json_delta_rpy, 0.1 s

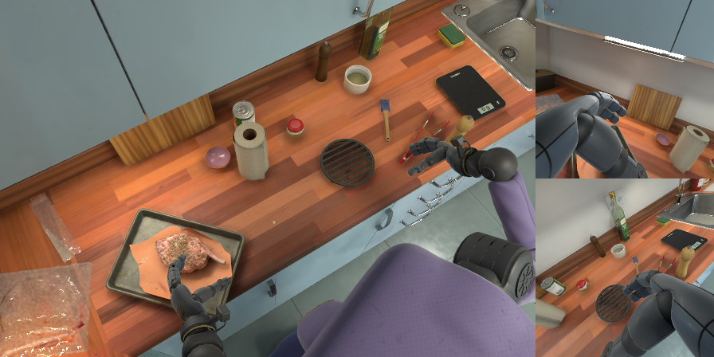R 255 -488 296, 59 51 -62, 30 -85 -43, 83, tips 17 -11 104, 26 92 107, 7 92 107. L 442 55 342, 26 -77 -58, -95 -30 -3, 83, tips 17 11 104, 26 -92 107, 7 -92 107. Camera 194 123 1199, 30 -33 -89, -76 -65 -1

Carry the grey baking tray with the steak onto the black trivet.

{"right": {"position": {"x": 0.4, "y": 0.3, "z": -4.6}}, "left": {"position": {"x": 0.4, "y": 0.0, "z": -0.2}}}
